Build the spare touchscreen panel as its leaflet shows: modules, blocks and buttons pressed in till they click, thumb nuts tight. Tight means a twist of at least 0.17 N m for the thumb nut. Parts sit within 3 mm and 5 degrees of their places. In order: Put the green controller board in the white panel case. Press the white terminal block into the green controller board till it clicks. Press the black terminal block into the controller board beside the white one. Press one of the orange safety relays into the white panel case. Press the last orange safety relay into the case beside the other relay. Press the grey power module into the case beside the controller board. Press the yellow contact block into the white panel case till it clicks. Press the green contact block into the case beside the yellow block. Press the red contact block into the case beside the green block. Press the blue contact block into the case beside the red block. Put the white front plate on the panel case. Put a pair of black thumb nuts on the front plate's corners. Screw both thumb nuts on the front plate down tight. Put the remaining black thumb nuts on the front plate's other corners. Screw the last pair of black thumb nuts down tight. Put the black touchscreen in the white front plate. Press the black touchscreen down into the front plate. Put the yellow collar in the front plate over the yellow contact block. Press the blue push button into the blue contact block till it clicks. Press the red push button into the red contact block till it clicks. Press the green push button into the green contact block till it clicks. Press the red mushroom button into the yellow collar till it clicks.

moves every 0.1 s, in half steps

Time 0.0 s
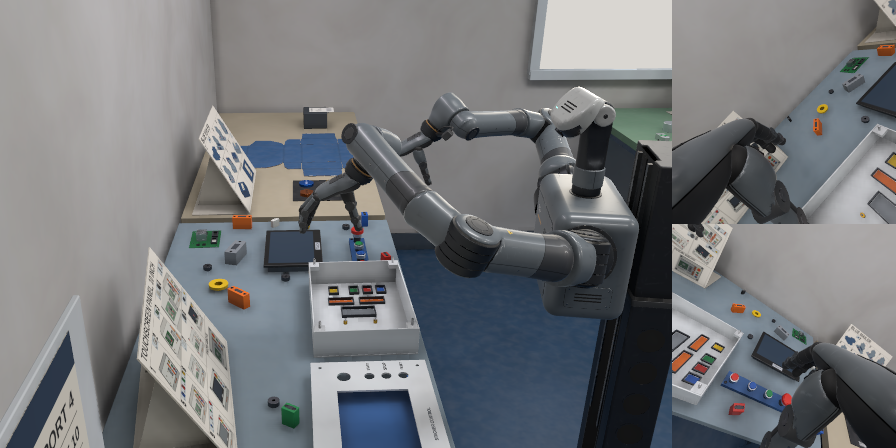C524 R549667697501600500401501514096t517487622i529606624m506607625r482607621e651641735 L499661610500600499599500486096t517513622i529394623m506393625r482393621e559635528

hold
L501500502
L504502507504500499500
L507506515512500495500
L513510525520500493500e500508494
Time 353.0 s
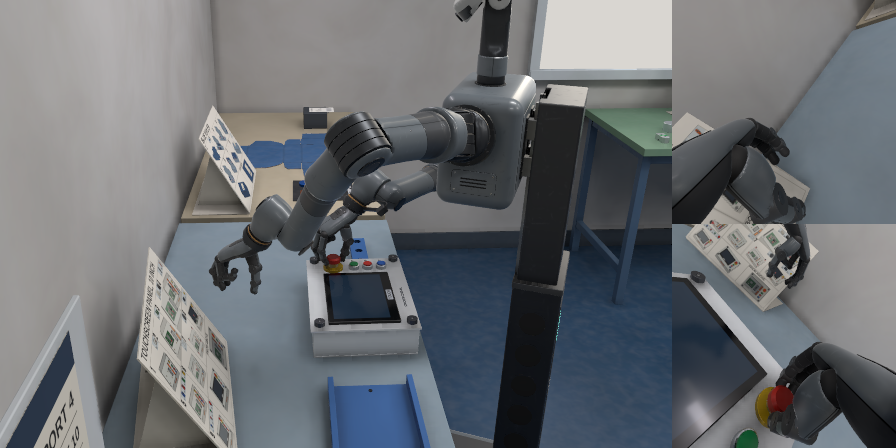C524 R500706656498600500406498467029t516522623i525568625m506568625r486543556e587666729 L446694600500600500593500464057t516490624i527417625m506417625r487460566e509590533

R500522503t503522494i499488497
Rt503521495i499489497m500490497
Ri499488497
R501512504t503525494i499487497m500488496
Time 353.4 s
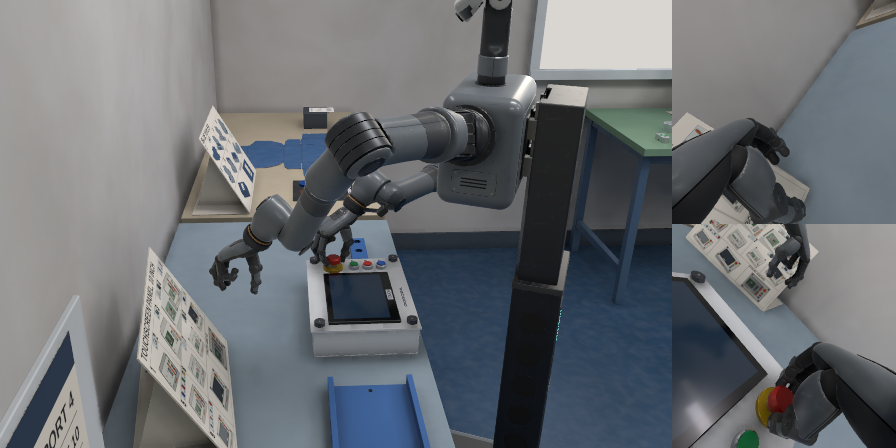C524 R500707656498600500406498467029t516522623i525568625m506567624r486542556e587666729 L446694600500600500593500464057t516490624i527417625m506417625r487460566e509590533

R501504504t503527493i499486496m500487496
R501504504m500487495
R500504503t503526493
Rt503525493m500488495
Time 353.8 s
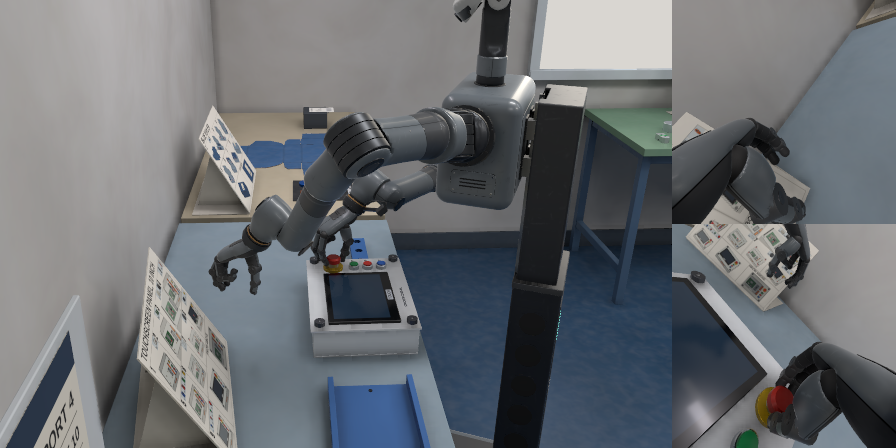C524 R500706656499600500406499467029t516522623i525568625m506567625r486542556e587666729 L446694600500600500593500464057t516490624i527417625m506417625r487460566e510591533

R501504504
Rt503524494i499487497m500489496 L500500503
hold
Rt502518496i499490497m500491497
R501502504t500506499i500497499m500497499
Rt500499500i500501500m500501500
Rt500499500i500501500m500501500
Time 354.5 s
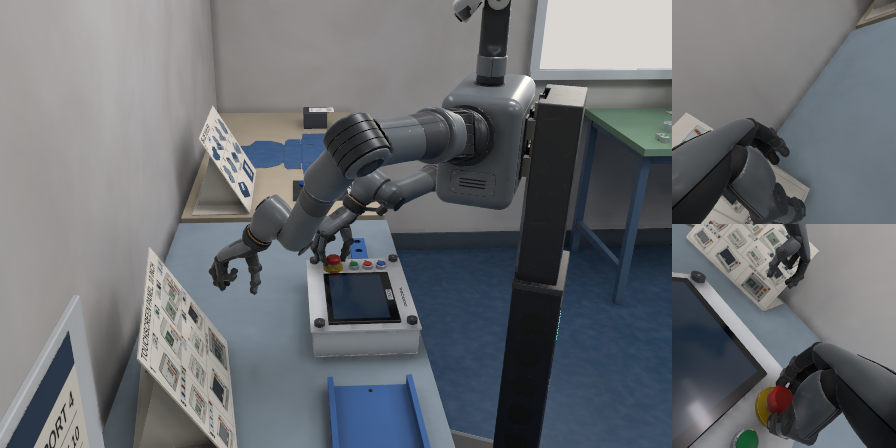C524 R500706656499600500406499467032t516520624i526570625m506569625r486542556e587666729 L446694600500600500593500464057t516490624i527417625m506417625r487460566e509591533

R500500503t500498500i500501500m500501500
R501490502t500498500i500502500m500502500
R501478502t500494500i501506500m500507500r500499502
R500466500i501509499m500509499r500499505e486492509
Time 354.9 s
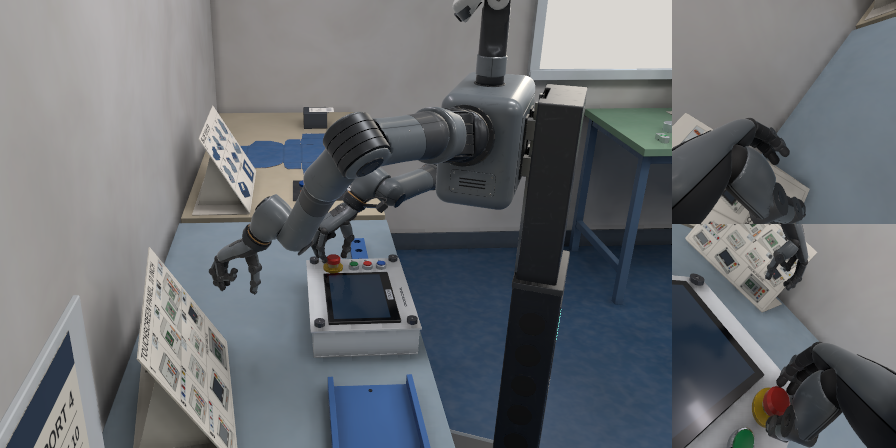C524 R500703657499600500405499467041t516517624i526574625m506574625r487542557e586665729 L446694600500600500593500464057t516490624i527417625m506417625r487460566e509591533

R500452497t500501500i500503500m500503500r500499505 L500500497
R502426499t500498500i500504500m500505500r500499505 L500500497
R502408499t501492500i501508500m500509500r500499505
R502418499t500487500i501512500m500513500r500499505
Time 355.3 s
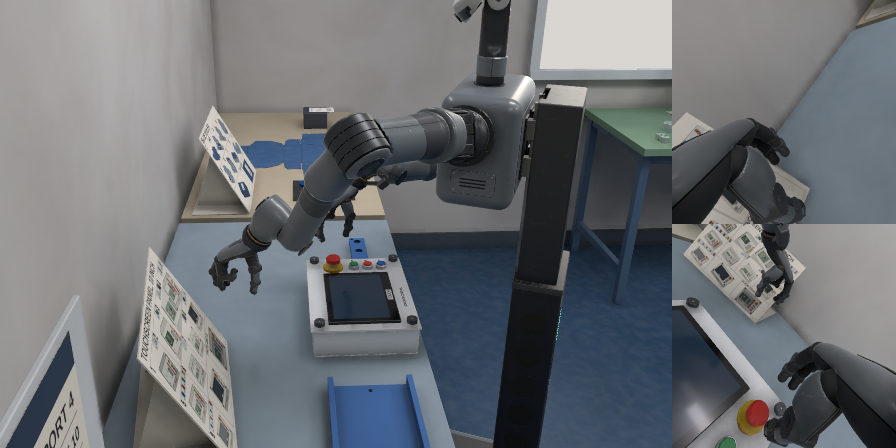C524 R500687656499600500405499467055t517511624i527583625m506583625r487540564e582663731 L446694600500600500593500464057t516490624i527417625m506417625r487460566e510591533

R500442500
R500470500
R500490500
hold
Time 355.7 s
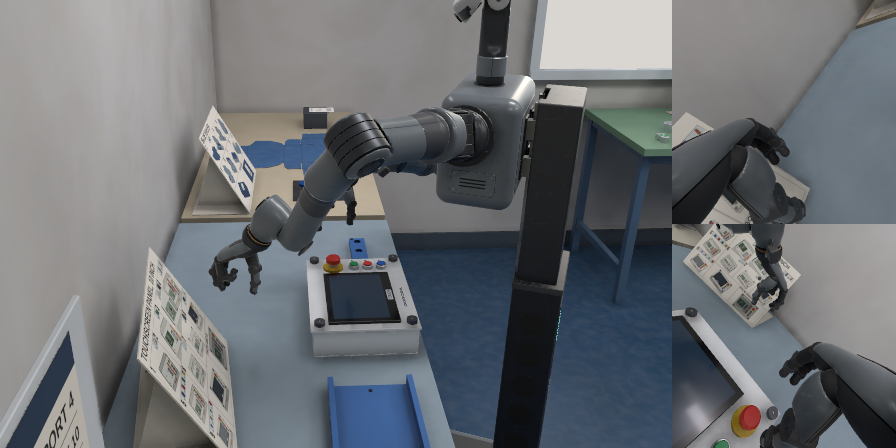C524 R500681657499600500405499467069t516504624i527590625m506590625r487540566e578662731 L446694600500600500593500464057t516490624i527417625m506417625r487460566e510591533

hold
hold
hold
hold
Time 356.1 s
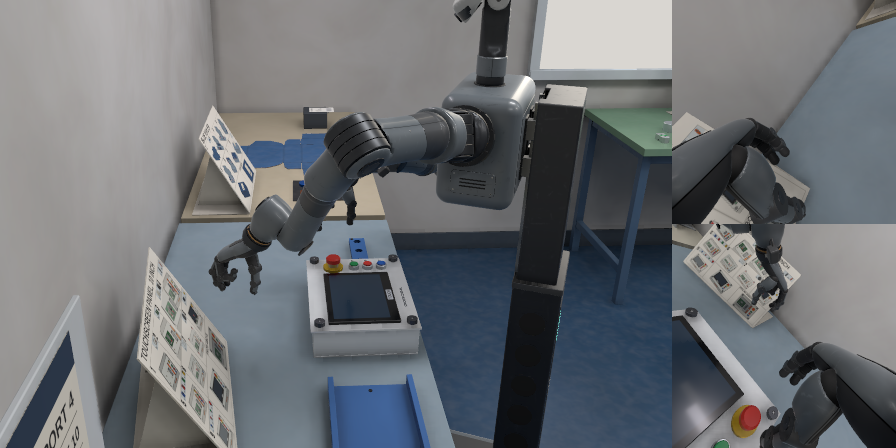C524 R501681656499600500405499467069t516504624i527590625m506590625r487540566e578662731 L446694600500600500593500464057t516490624i527417625m506417625r487460566e510591533

hold
R500500500
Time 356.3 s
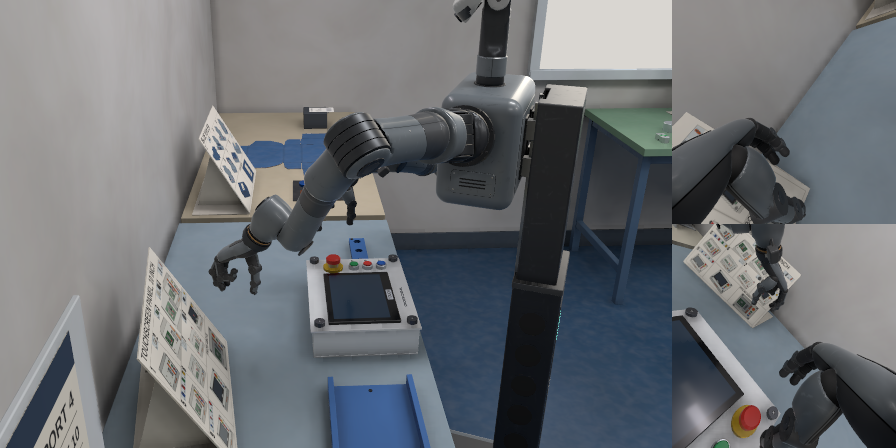C524 R500681656499600500405499467069t516504624i527590625m506590625r487540566e578662731 L446694600500600500593500464057t516490624i527417625m506417625r487460566e510591533

done
